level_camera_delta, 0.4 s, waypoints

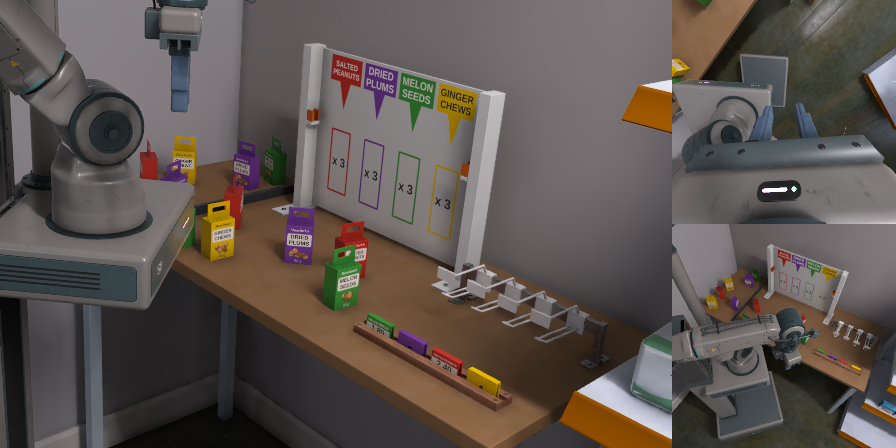R -181 280 1126, 0 100 0, 10 0 -99, 32. Base. Camera 707, 3 36 93, 100 -8 0

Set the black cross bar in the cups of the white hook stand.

R499541645501485500500 B500500500
